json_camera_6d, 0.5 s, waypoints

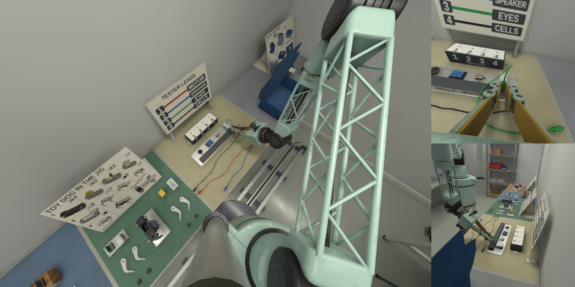R 131 -104 992, -57 -23 79, 67 -69 28, 11. Base. Head 42 66. Camera 940, 0 -40 -91
{"arm": {"position": [0.131, -0.104, 0.992], "rotation": [-0.475, -0.689, -0.548, 0.670, -0.686, 0.282], "gripper": 0.011}, "base": [0.000, 0.000, 0.000], "head": [0.733, 1.154]}

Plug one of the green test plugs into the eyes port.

{"arm": {"position": [0.131, -0.100, 1.001], "rotation": [-0.476, -0.690, -0.546, 0.673, -0.685, 0.278], "gripper": 0.000}, "base": [0.000, 0.000, 0.000], "head": [0.730, 1.151]}
